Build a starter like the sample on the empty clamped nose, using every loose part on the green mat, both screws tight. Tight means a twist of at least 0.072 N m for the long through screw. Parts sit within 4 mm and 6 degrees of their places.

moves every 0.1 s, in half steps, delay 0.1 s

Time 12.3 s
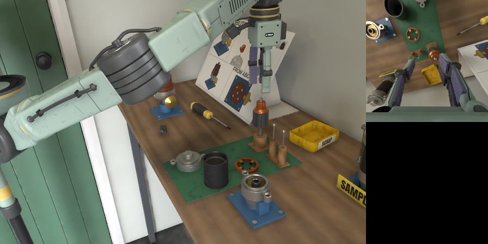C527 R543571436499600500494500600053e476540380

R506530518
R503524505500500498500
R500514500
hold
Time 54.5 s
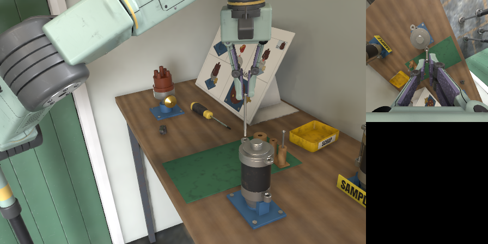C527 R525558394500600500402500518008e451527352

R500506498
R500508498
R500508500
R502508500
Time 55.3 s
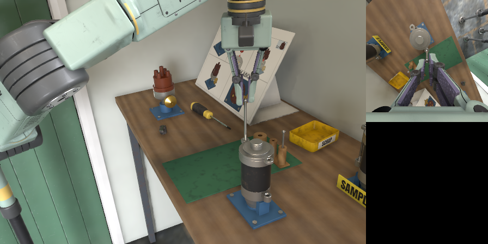C527 R525561394500600500402500518008e451528351

hold
hold
R500512500
R500528500
R500542500
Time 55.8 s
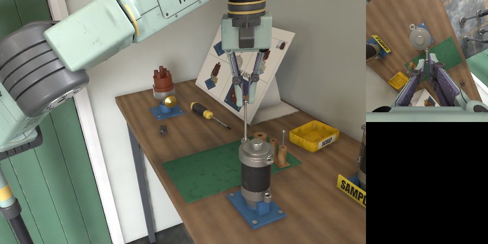C527 R525563394500600500402500517008e451529350

R500550500
R500552500
R500550500
R500544500
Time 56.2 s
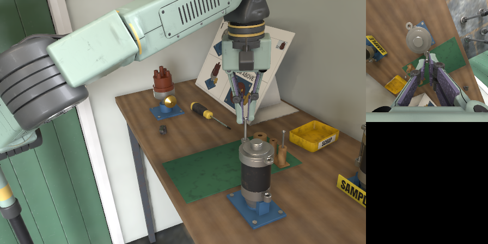C527 R525573394500600500402500517008e451533347

R500534500
R500524500
R498518500
R498512500
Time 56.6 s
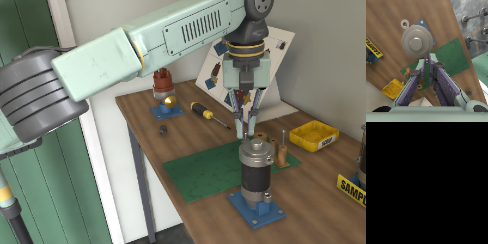C527 R525580394500600500402500517008e451535345

R500510500
hold
hold
R500502500500500500515
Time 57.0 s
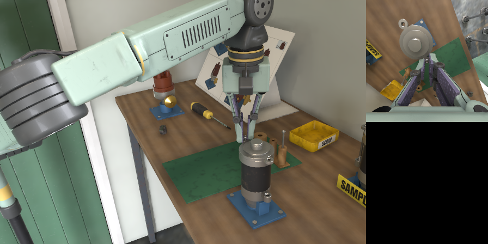C527 R525581394500600500402500518008e451536345

R500502500500500500510
hold
hold
hold
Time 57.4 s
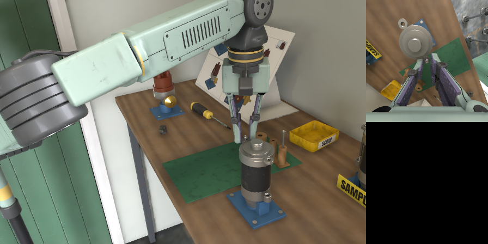C527 R525582394500600500402500518018e451536345

hold
hold
R502484500500498500500
R509470506500490500500
R531466526500470500500
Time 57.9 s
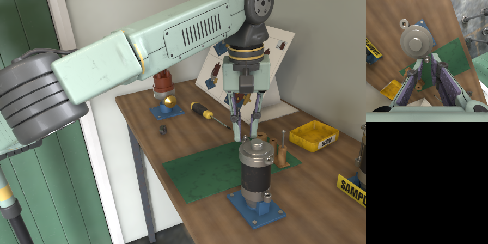C527 R526578394500600500401500515018e452535346

R555472545500448500500
R575490560500428500500
R582506566500414500500
R582526566500408498500
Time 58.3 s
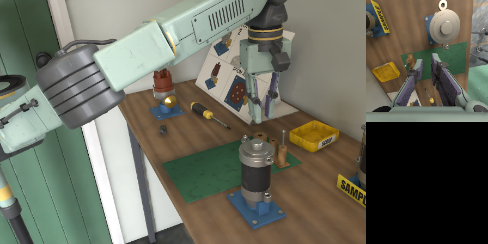C527 R540575406499600500406499466018e466538360

R575540560500414498500
R561554549498428498500
R543562534498446498500
R523554517500468498500
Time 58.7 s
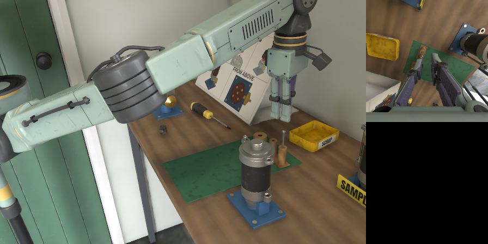C527 R552584415499600500432499426018e475544372

R509538506
R500518500
hold
R500500500500500498500
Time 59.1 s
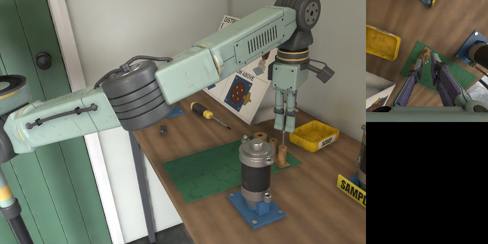C527 R554591417499600500439500420018e477549373

hold
hold
R502512500
R504522499
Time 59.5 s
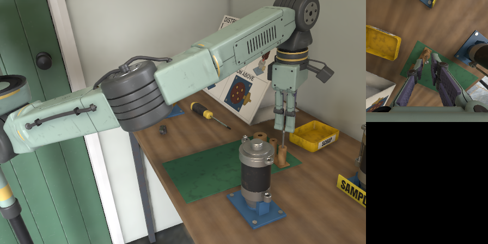C527 R554591417500600500440500420018e477549372

R502524498
R500516500
R500508500
hold
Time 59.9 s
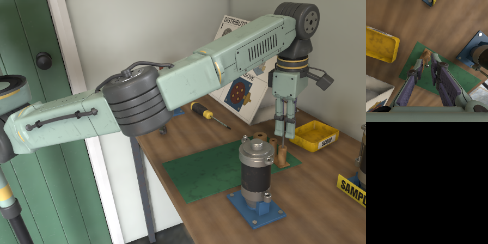C527 R554595417500600500440500420018e477551372

hold
R500500500500500500482
hold
hold
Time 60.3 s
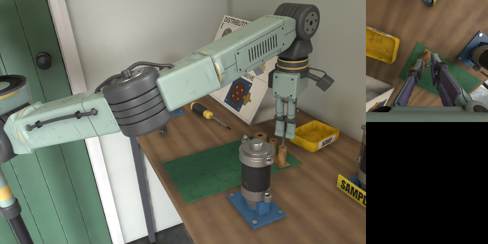C527 R554595417500600500440500420015e477551372

hold
hold
hold
hold
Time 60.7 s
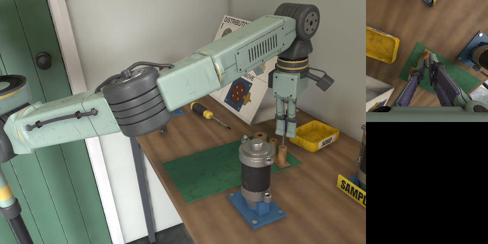C527 R554595417500600500440500420008e478551372

hold
R500484500
R500468500
R500450500
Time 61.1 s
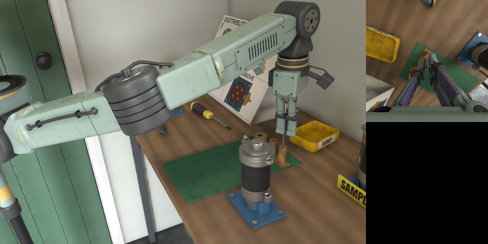C527 R554592417500600500440500420008e477549372

R500440500
R498434500
R497426493
R490416479
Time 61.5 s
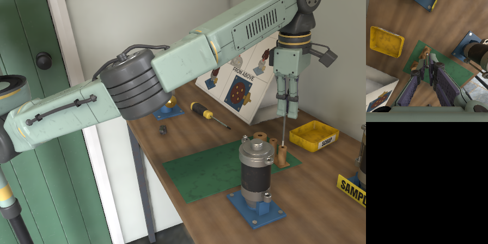C527 R554580416500600500440500420008e477545376

R482412463
R474416443
R467424427
R463440418
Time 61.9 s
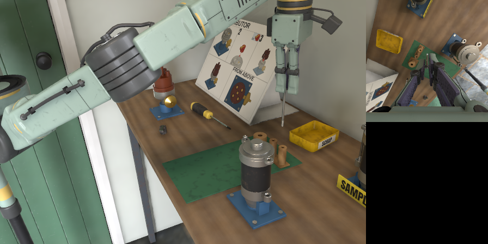C527 R550562407500600500440501420008e473537376

R459450411500498502500
R457464408
R456474404
R457486408
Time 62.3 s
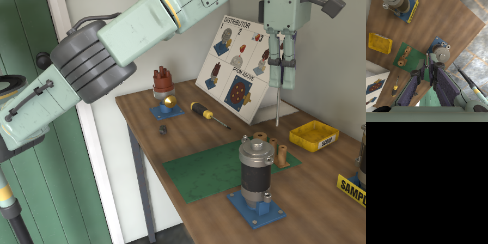C527 R541553388500600500440500420008e465531365

R463498420
R474516443
R487530466
R495534487
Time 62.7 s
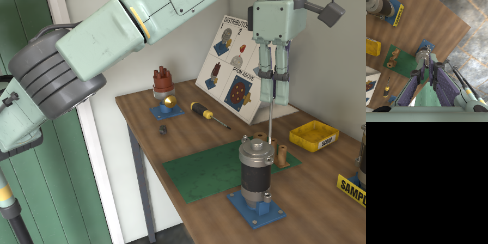C527 R534554374500600500440500420008e456531353

R499526496500498500500
R498514500
R500504500
hold
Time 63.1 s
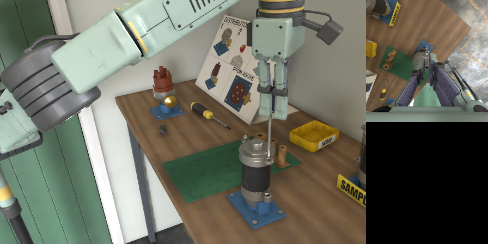C527 R534558372500600500441500419008e454534350

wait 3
R500502500
R500504500
R500506500500502500500
R500508500
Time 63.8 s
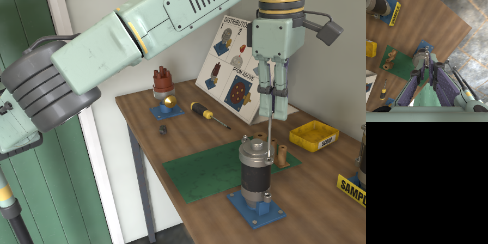C527 R534559373500600500441500419008e454534349

R500512500
R500512498
R500508500
hold
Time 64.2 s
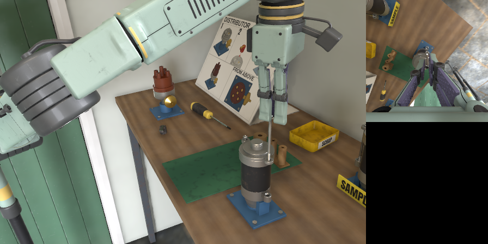C527 R534561372500600500440500420008e454535348

hold
R500500500
hold
R500508500
R500520500
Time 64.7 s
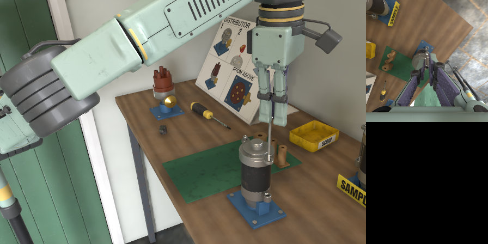C527 R534562373500600500440500420008e454535348

R500534500
R500544500e498528481
R500552498
R500554498
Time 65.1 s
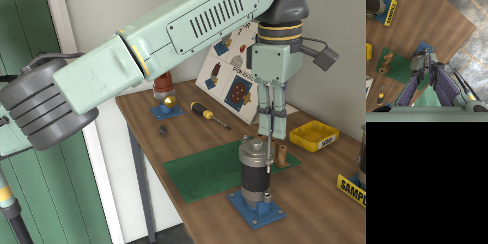C527 R534570372500600500440500420008e454540345

R500548500
R500538500
R500528500
R498520500
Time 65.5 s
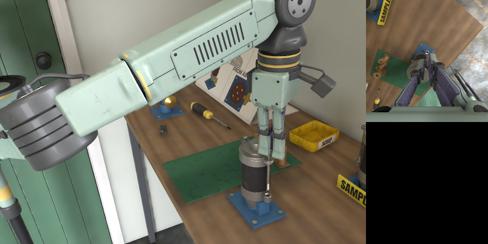C527 R534579372500600500440500420008e453544342

R500514500
R500512500
R500508502
hold
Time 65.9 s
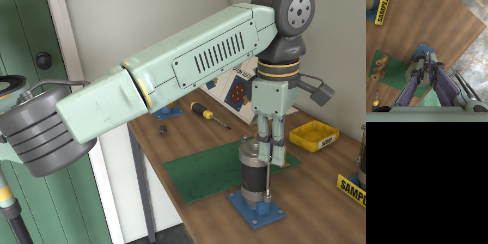C527 R534581372500600500440500420008e453545341

hold
R500500500
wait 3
R500500500500500500514
R500500500500500500508
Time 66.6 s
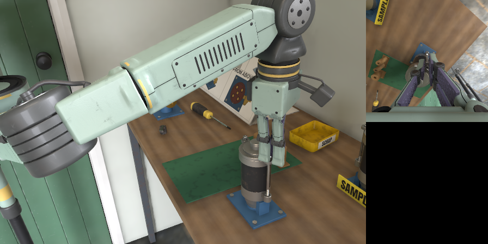C527 R534581372500600500440500420008e453545341

hold
hold
R500494500500500500540
R498478500500500500540
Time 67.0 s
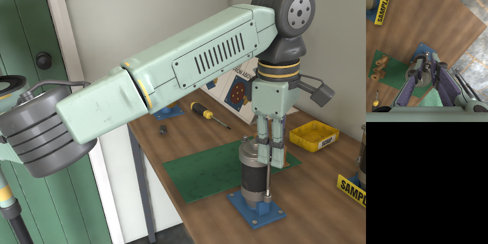C527 R534581372500600500440500420018e453545341

R495470503500496500540
R496480507500486500540
R497494512500474500540
R494500517500460500540
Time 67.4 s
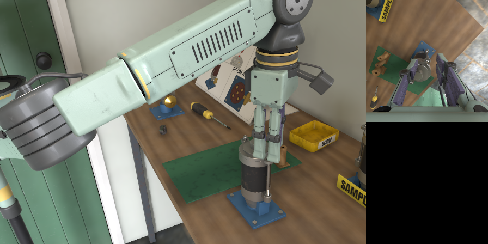C527 R533577374500600500448500414049e453543342

R491500523500446500540
R489500528500436500539
R491500531500434500500
R491500529500436500500
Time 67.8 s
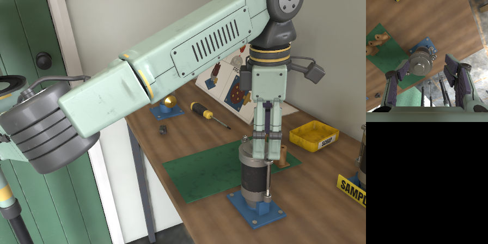C527 R531577379500600500490500401085e454545342

R493502523500446500500
R495508515500462500500
R497516512500476500500
R499524506500490500500
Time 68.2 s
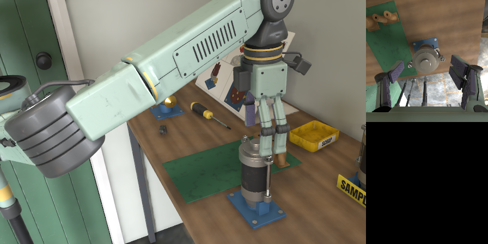C527 R530578383500600500520500402097e455547342

R500526502500496500494
R500520500
R500512500e494492499
R500508498e492484500
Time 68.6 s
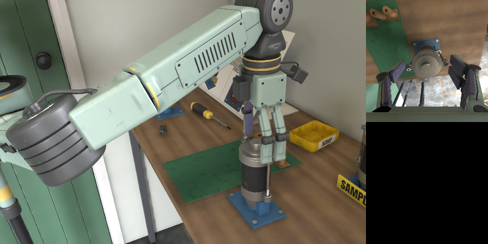C527 R530583383500600500522500402091e455548341

R500506498e494486501
Re496494499
R500504500
hold
